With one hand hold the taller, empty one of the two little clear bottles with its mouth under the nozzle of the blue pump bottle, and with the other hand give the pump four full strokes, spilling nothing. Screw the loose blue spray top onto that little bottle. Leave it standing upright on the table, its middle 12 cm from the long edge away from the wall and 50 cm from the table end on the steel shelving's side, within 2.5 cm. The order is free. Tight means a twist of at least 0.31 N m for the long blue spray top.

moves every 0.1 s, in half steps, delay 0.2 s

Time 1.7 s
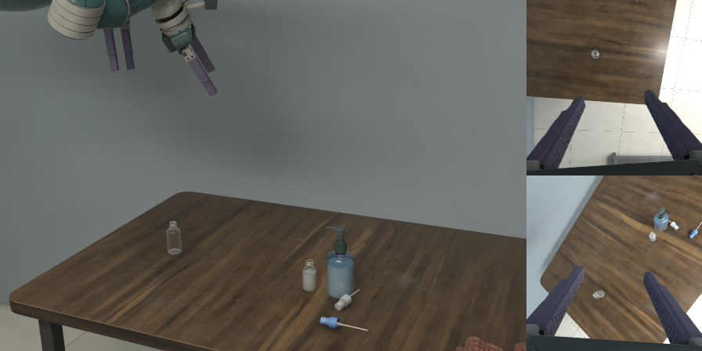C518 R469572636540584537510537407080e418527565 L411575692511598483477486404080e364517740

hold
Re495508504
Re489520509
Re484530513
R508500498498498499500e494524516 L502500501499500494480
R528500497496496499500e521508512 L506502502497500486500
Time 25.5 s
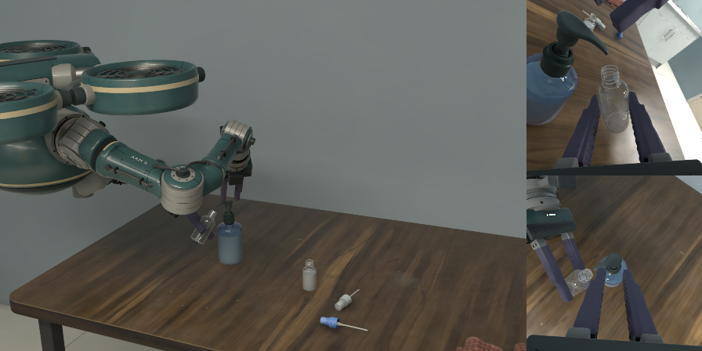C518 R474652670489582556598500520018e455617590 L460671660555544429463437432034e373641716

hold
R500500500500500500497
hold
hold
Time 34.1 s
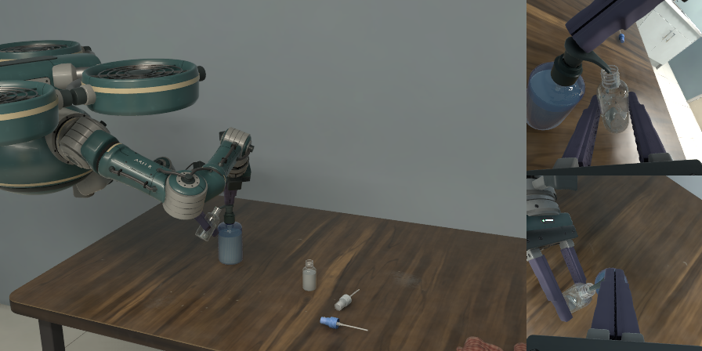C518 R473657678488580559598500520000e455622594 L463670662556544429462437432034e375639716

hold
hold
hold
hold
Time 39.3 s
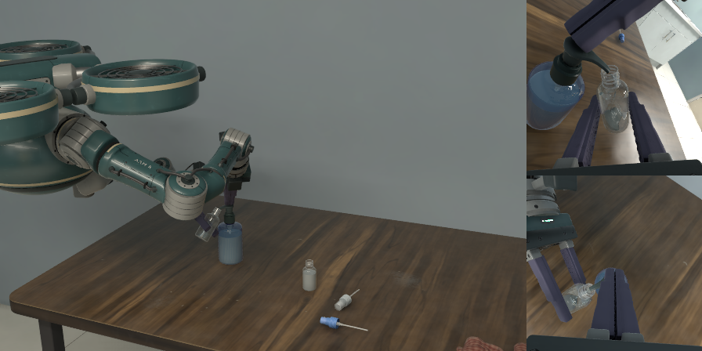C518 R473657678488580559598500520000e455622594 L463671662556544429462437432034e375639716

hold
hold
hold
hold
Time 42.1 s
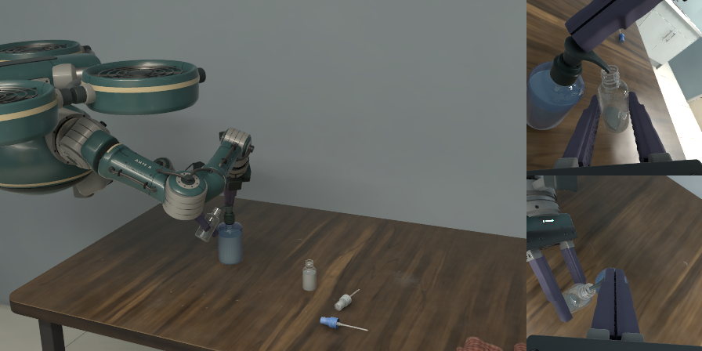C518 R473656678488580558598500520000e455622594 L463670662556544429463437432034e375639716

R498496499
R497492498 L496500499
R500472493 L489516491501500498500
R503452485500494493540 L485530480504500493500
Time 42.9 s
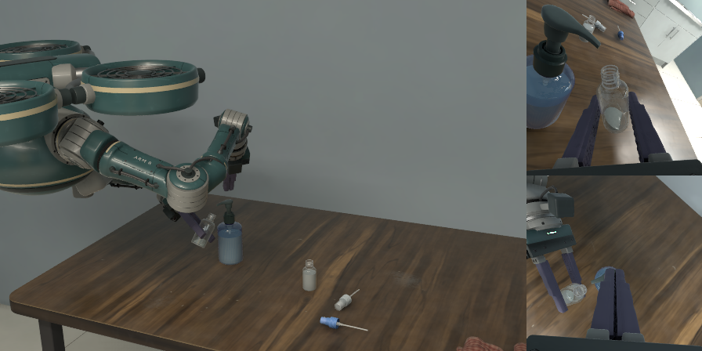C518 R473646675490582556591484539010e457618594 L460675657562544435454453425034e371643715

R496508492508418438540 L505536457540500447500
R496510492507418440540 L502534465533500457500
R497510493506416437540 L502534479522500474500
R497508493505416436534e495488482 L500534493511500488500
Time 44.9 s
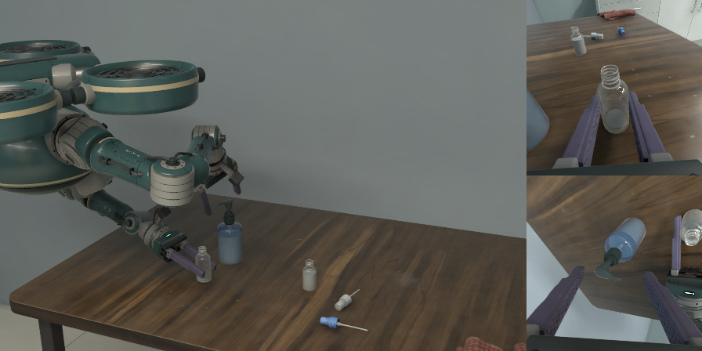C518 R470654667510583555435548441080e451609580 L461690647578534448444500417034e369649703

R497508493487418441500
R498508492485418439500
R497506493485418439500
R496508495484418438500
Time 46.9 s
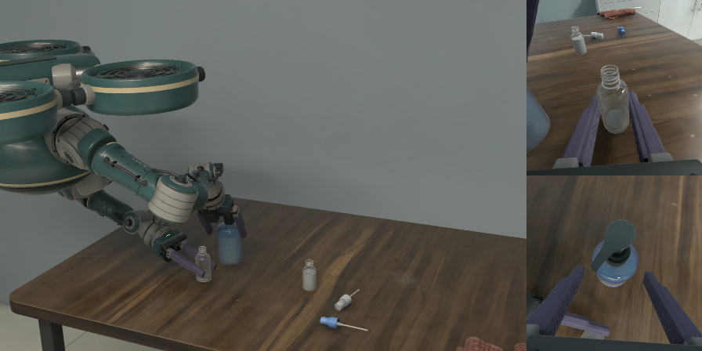C518 R472678674518582554595500468080e451623587 L461690647578534448444500417034e368649703

R509540526
R505532521501500498493
R504516512
hold
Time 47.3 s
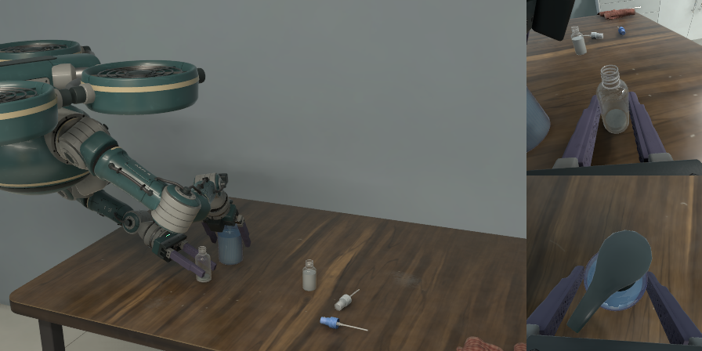C518 R474686680518582554595500468080e451629593 L461690647578534448444500417034e368649703

hold
R500500500500500500493
R500500500499500502493
R500500500499500502493
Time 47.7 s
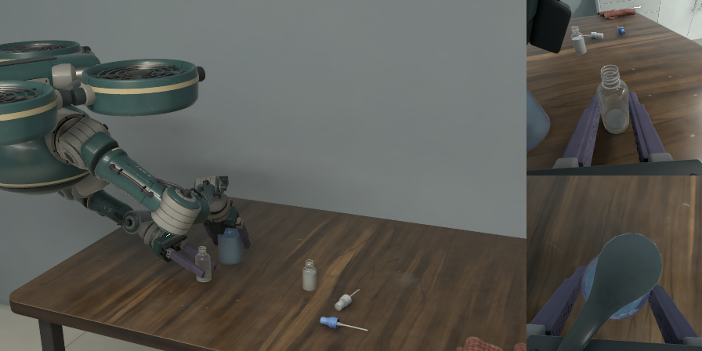C518 R474687680518582555595500468070e451630594 L461690647578534448444500417034e368649703

R500500500500500500493
R498502499500500500493
hold
R500498500500502500493
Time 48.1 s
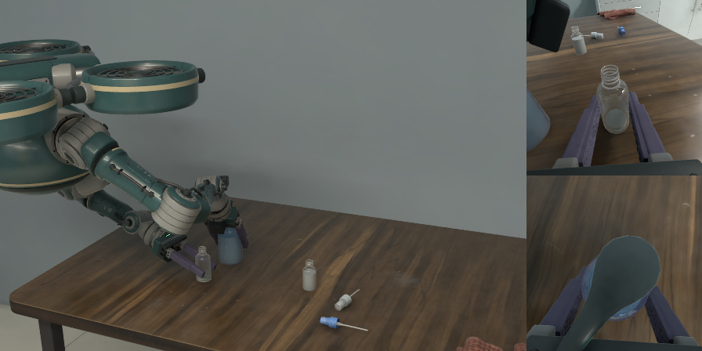C518 R474687680518582554595500468061e451630594 L461690647578534448444500417034e368649703

R501476498
R509454497501506498493
R543446486505526496500
R578456470509546494500
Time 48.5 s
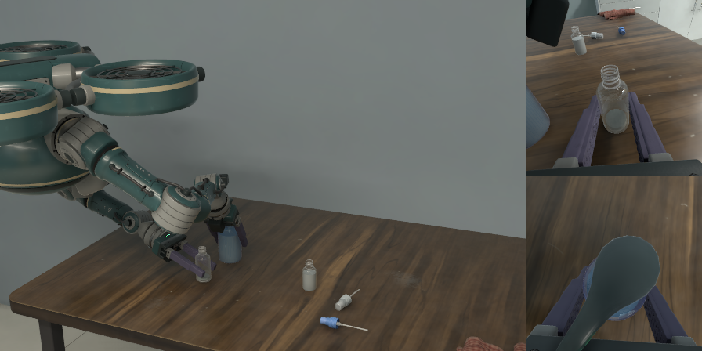C518 R475682680519582554594500466059e451628593 L461690647578534448444500417034e368649703

R604468459510552492500
R616478457509548494500
R618486457505542496500
R618490454504540498500
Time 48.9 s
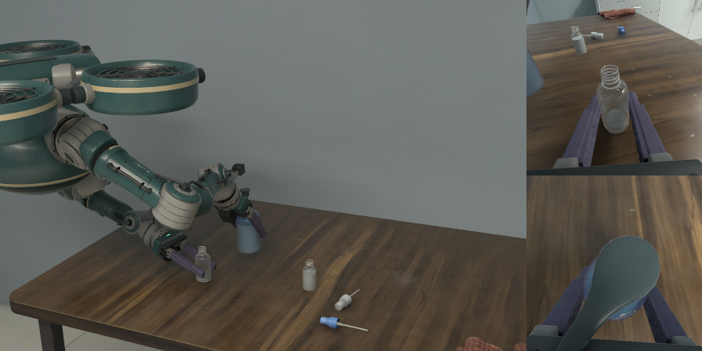C518 R493676673539578549579499439059e452625591 L461690647578534448444500417034e368649703

R616492450503538499500
R613496446502536501500
R611498439501534503500
R605502433501536503500
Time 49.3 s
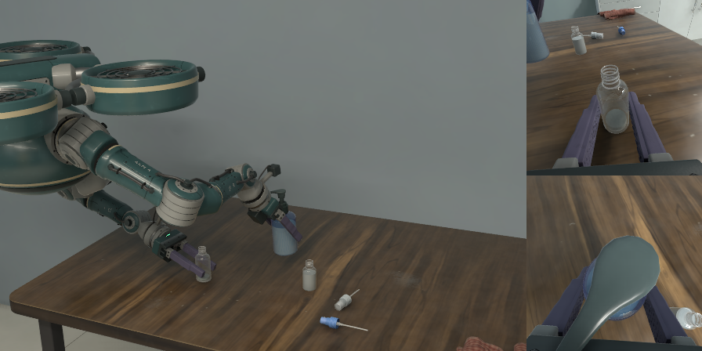C518 R516675663551577539560501420059e454625594 L461690647578534448444500417034e368649703

R597506423501536503500
R586512415498538503500
R565518404496538507500
R544522399493536507500
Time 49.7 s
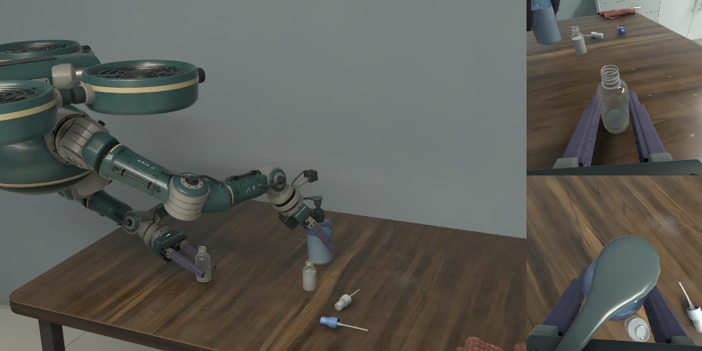C518 R536676648556579526539503408059e456624601 L461690647578534448444500417034e368649703

R523520412494528506500
R511516437495520504500
R503510466496512502500
hold
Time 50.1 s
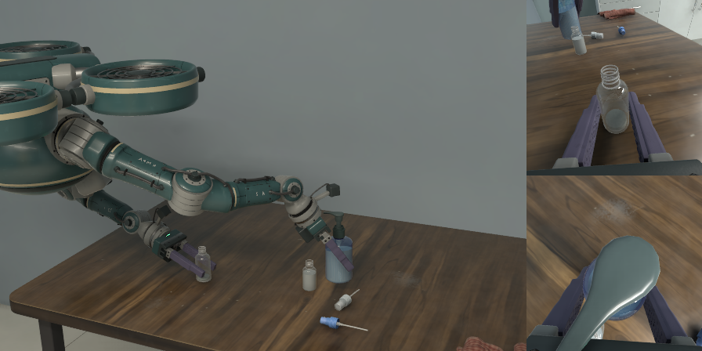C518 R542680631557582512519501402059e457623603 L461690647578534448444500417034e368649703

hold
hold
R500510500
R500522500
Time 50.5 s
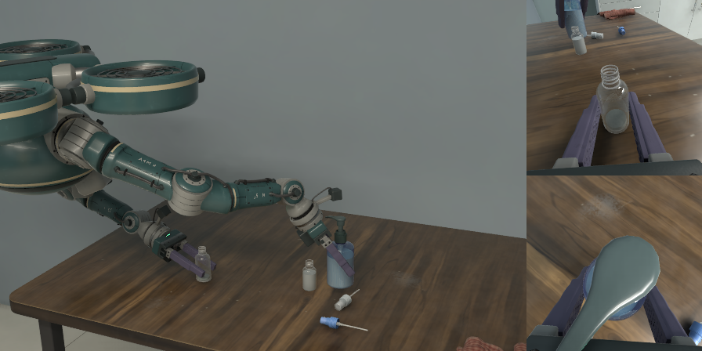C518 R542681629557582509517500401059e457623603 L461690647578534448444500417034e368649703

R498530499
R500526500
R500516500
hold
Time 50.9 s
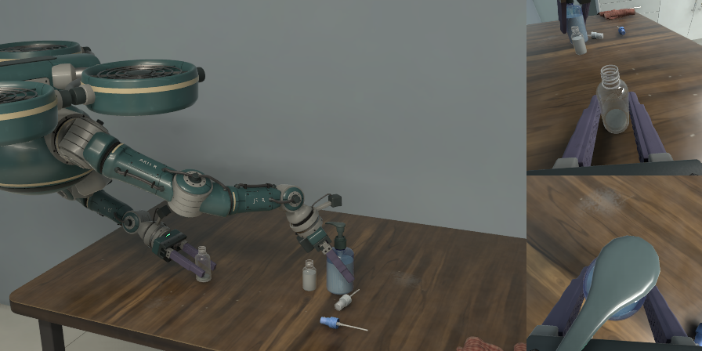C518 R542686629557582509517500401059e457625605 L461690647578534448444500417034e368649703

hold
R500502500500500500521
hold
hold
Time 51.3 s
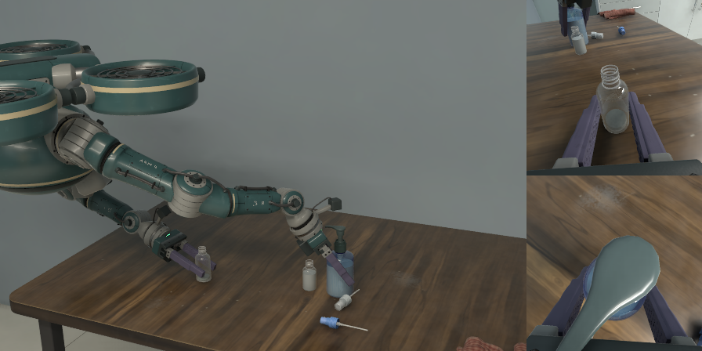C518 R542687629557582510517500401059e457625605 L461690647578534448444500417034e368649703

hold
hold
hold
R498496499
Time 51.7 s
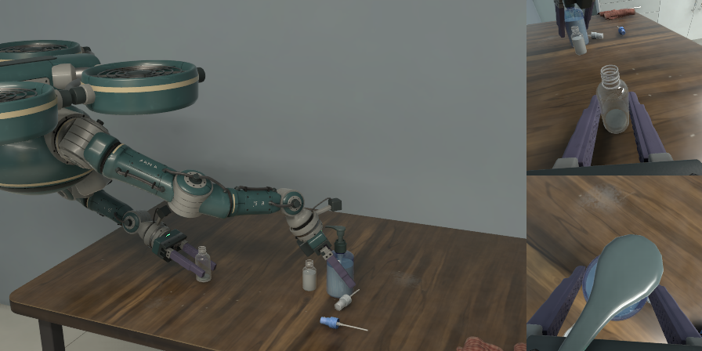C518 R542687629557582510517500401080e457625606 L461690647578534448444500417034e368649703

R489482498
R476464493500500500493
R455446489502502501500
R438438480505508503500
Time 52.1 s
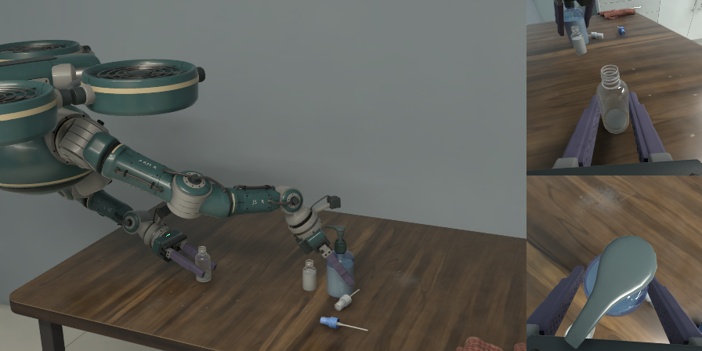C518 R540683629557582510517500401080e456624600 L461690647578534448444500417034e368649703

R426456460511524505500
R425486435516540508493
R447514414513548509500
R476530400507550507493
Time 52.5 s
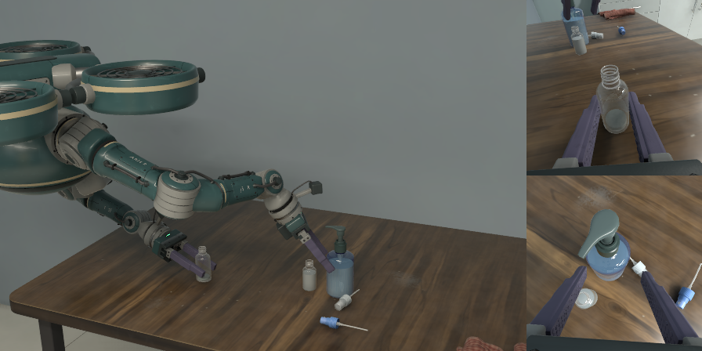C518 R528675623557582508506505400069e453618587 L461690647578534448444500417034e368649703

R496536394498548503500
R501534397487544501493
R500524418484534499500
R495514443485524497493
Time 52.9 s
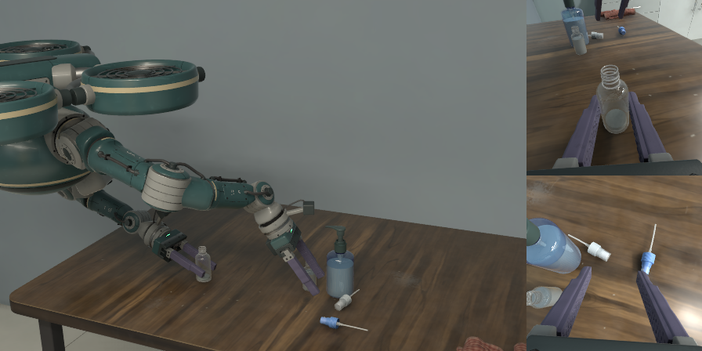C518 R524681601554584488470506405053e449613578 L461690647578534448444500417034e368649703

R495504468489514498500
R498502489496506499496
hold
hold
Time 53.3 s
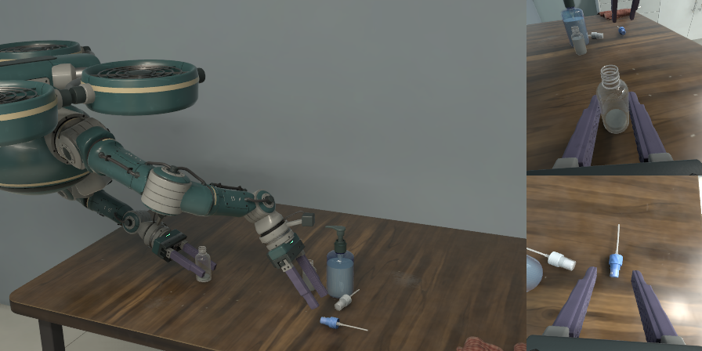C518 R524682593553582476459500409042e449614579 L461690647578534448444500417034e368649703

hold
R511516495500502500500
R521532490500504500500
R528544487500504500500
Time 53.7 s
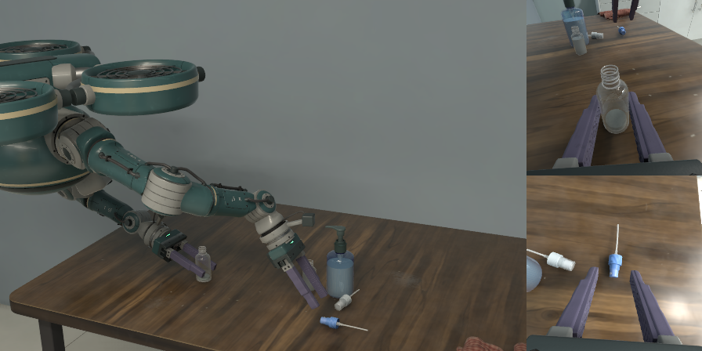C518 R524683593552582476459500409042e449615579 L461690647578534448444500417034e368649703

R526544486500504500500
R523540487
R518532491500500500495
R511518495
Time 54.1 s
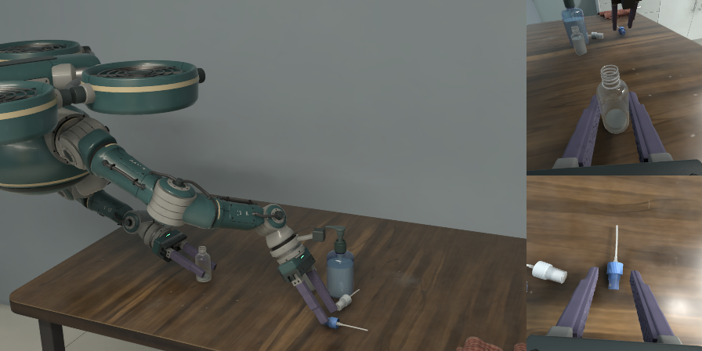C518 R529691591551582475456500410042e450622585 L461690647578534448444500417034e368649703

hold
hold
R500500500500500500495
hold
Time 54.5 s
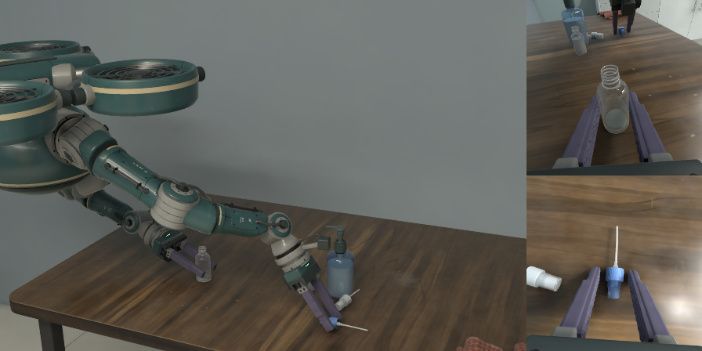C518 R531694590551582475456500410037e451625589 L461690647578534448444500417034e368649703

R500502500500500500495
hold
R499500502500500500495
hold
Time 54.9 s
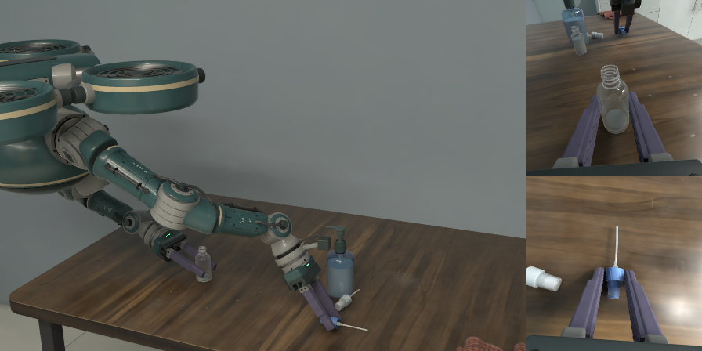C518 R531695590551582475456500410028e451625589 L461690647578534448444500417034e368649703

R498500499500500500495
hold
R500500500
Re496510502
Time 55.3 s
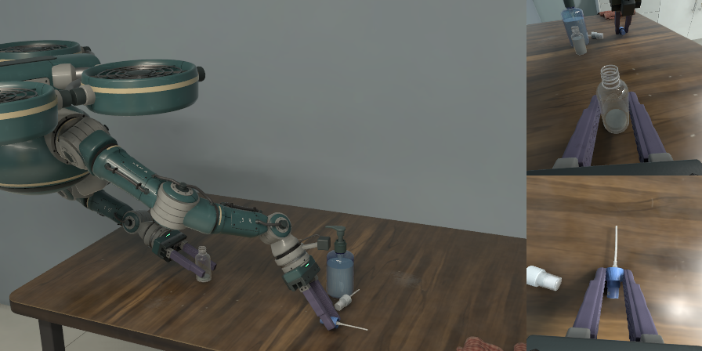C518 R531694590551582475456500410022e451625589 L461690647578534448444500417034e368649703

Re492518504
Re489522505
Re491520506
Re490520508
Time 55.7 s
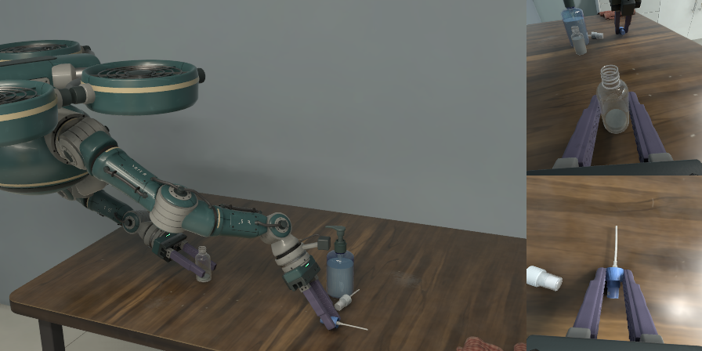C518 R531694590551582475456500410022e450628589 L461690647578534448444500417034e368649703

Re491522511
R497488501
R495466504504502501500
R475454519518504505500
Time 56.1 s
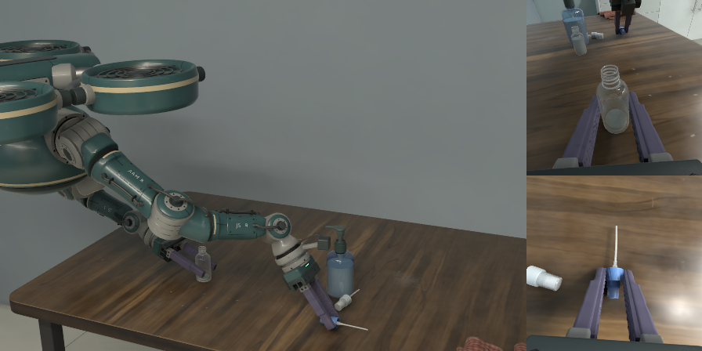C518 R531694590551582475456500410022e448631590 L461690647578534448444500417034e368649703

R443458546537508513500e476478443
R419462564548510518500e468480440
R409462571552512523500e467484449
R408458573553514528500e470490463
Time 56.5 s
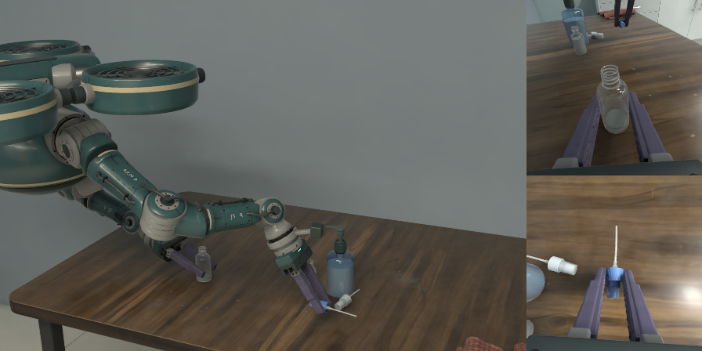C518 R522685597545589490452515414022e444627580 L461690647578534448444500417034e368650703

R409458574554514531500e472504477
R409458574551514535500
R408456576549514538500
R409454574545512540500
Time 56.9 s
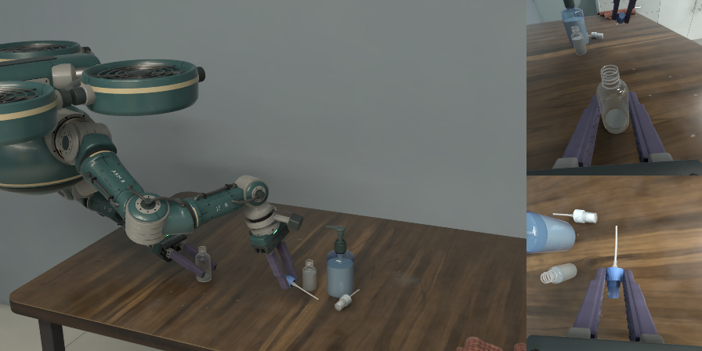C518 R504677612528594520439533428022e438627575 L461690647578534448444500417034e368650703

R410454577544512542500e488512499
R410454577542512545500
R408456576540512548500
R410456577537510549500
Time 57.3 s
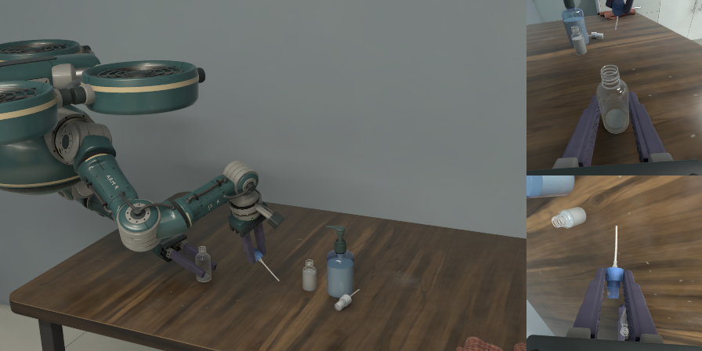C518 R486667626506589545424534444022e435630574 L461690647578534448444500417034e368650703

R410458577536508551500
R410460577532508553500
R414466575529506553500
R426470564525504546500
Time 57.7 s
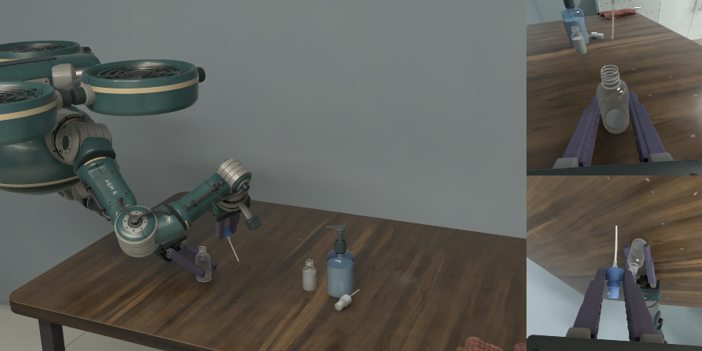C518 R471660639485576563413521455022e434633576 L461690647578534448444500417034e368650703

R443478549517502536500
R466486530512502522500
hold
hold
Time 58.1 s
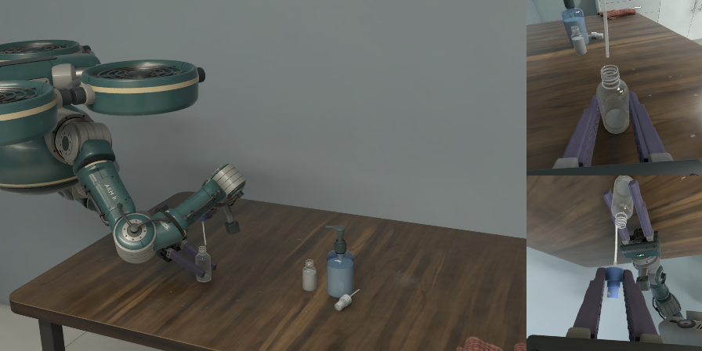C518 R457655651467559574409501459022e432639580 L461690647578534448444500417034e368650703

R500500500
hold
R500502500
R501510496
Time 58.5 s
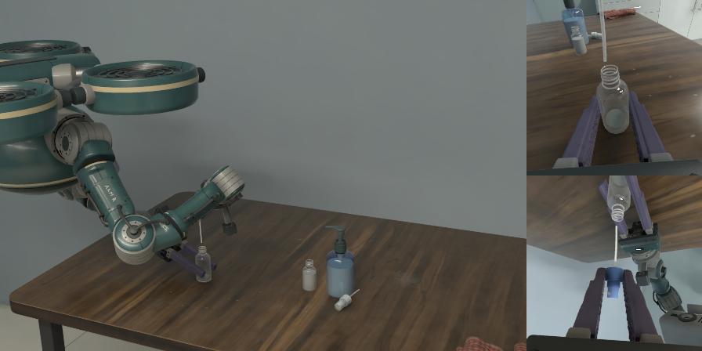C518 R456654651467558575409500459022e431639580 L461690647578534448444500417034e368650703

R503522492
R502532494
R501540498
R501548503
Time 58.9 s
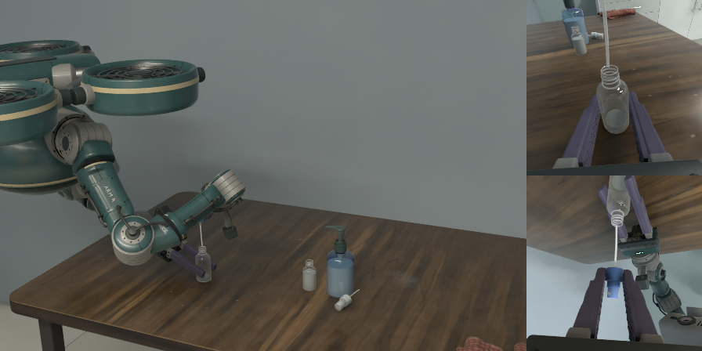C518 R457657650467557575409500459022e431640580 L461690647578534448444500417034e368650703

R501550503
R501548503
R501540503
R501530503
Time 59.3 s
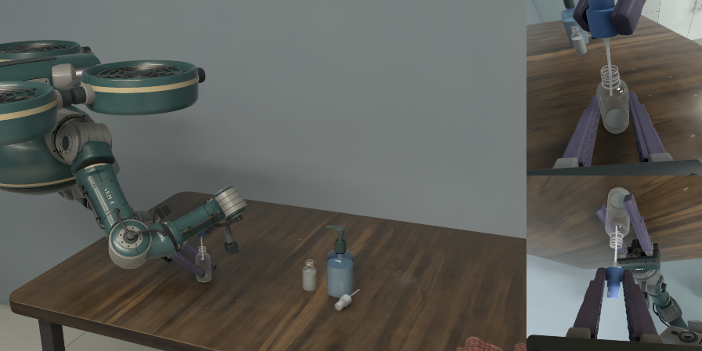C518 R457668651466557575409500459022e428643582 L461690647578534448444500417034e368650703

R500524500
R500520500
R500518500
R500510500
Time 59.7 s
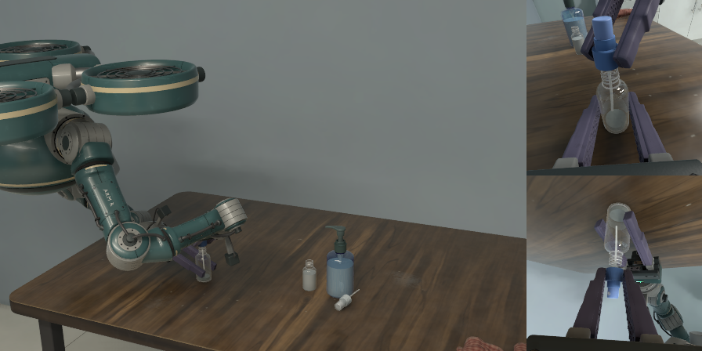C518 R457673651467558575409500459022e427644583 L461690647578534448444500417034e368650703

hold
hold
R500504500500500500490 L498502499500500500490
R500510500
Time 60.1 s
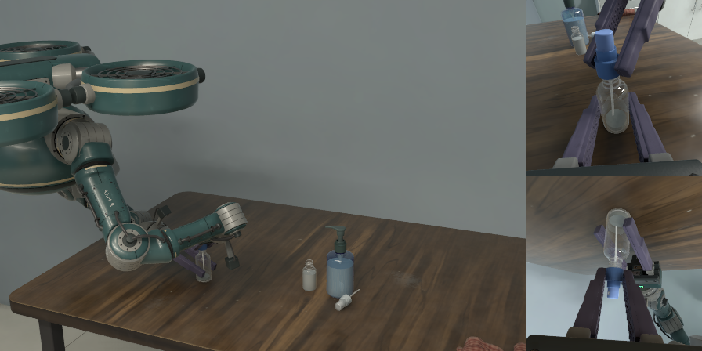C518 R457674651467558575409500459022e427644583 L461690647578534448444500417034e368650703

R500512500
R498510499500500500514
hold
hold
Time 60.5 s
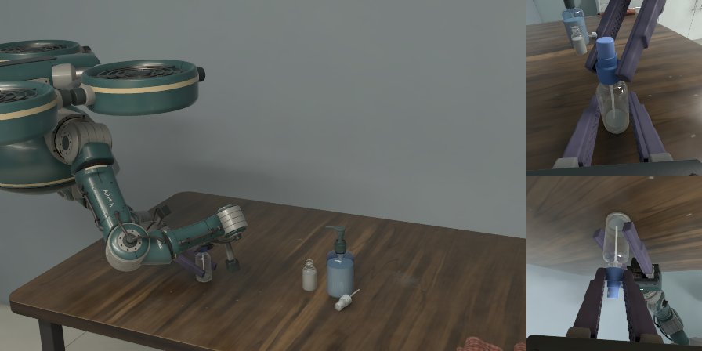C518 R457676651466557575409500459022e427644583 L461690647578534448444501417033e368650703

hold
R499504502
hold
R500500500498500499500
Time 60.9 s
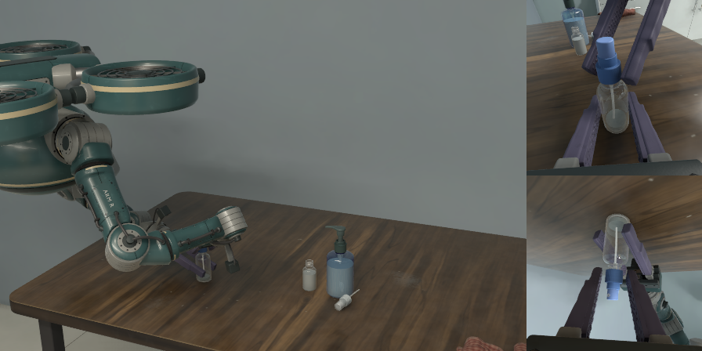C518 R457676651467557575409500459036e427645583 L461690647578534448444501417033e368650703

R500500500487500494500
R500502500473500489500
R501502498457500481500
R499502497446500476500
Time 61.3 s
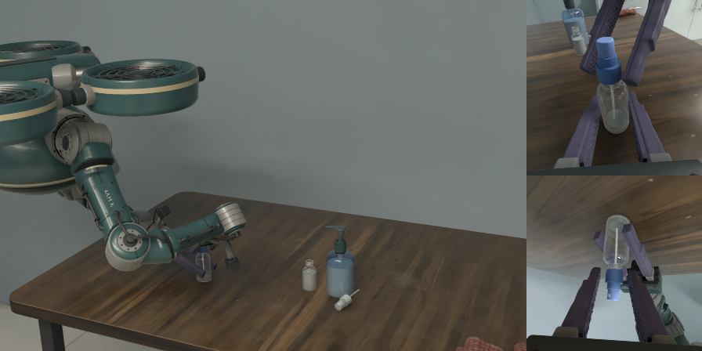C518 R457677651469565569409500459036e428643582 L461690647578534448444501417033e368650703

R499502497440500474500
R501502496440500474500
R502502497439500473500
R502500497440494472500e574468559
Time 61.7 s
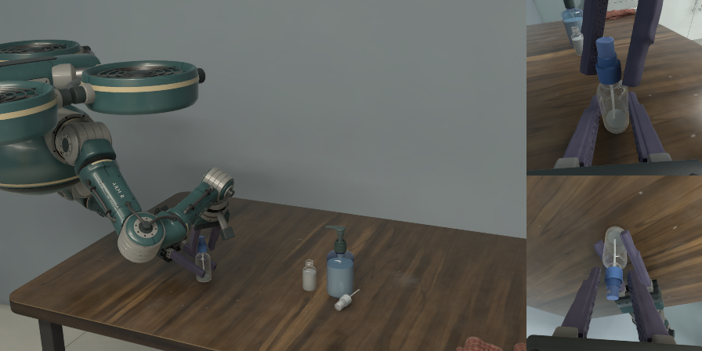C518 R457677651482591538409500459036e438637583 L461690647578534448444501417033e368650703

R502498497451468472500e569458558
R502498494465436477500e556452545
R501500496481410485500e539454521
R499502497493398496500
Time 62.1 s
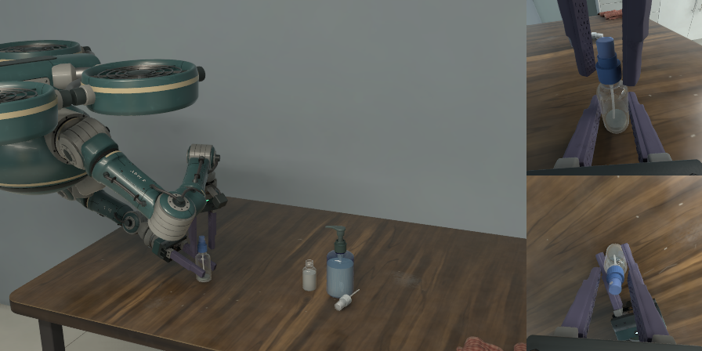C518 R458677650498600503420501441036e451630595 L461690647578534448444501417033e368649703

R498502499499394502500
R497500501501400503500
R497500501502420501500
R497500501500442500464
